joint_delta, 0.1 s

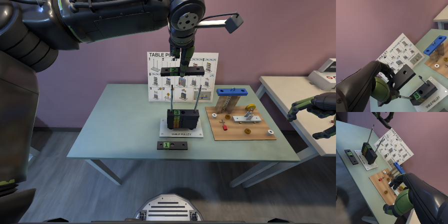R joints 106 108 -79 126 105 -76 -4, 306 -397 285, 1 1 -100, 91 41 1, 52, tips 15 13 124, 24 80 125, 7 81 125, -10 40 66, -21 39 60. L joints 115 10 -89 89 76 -84 70, 498 -53 355, 6 4 -100, -98 17 -5, 34, tips 14 -20 124, 24 -71 125, 6 -68 126, -10 -43 56, -22 -42 51. Torso joints 336. Base. Head 0 49. Camera 92 1 583, 66 0 -75, 0 -100 0

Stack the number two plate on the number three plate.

R499498500499500500501499t500499500i500500500m500501500r500500499l500500500 L501500501497501499497485t502470491i499511497m499517493r500500500l500500500 B500500500
